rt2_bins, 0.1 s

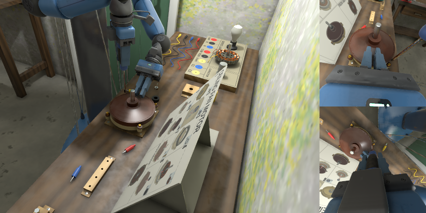R 325 40 1001, 1 0 -100, -100 -8 -1, 30. L 371 86 883, 62 -61 -49, -70 -72 0, 13. Base. Camera 996 -141 1395, -68 34 -65, 39 92 8

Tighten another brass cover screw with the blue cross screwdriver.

0 129 122 128 128 129 170 255 128 128 128 128 128 128 220 128 128 128
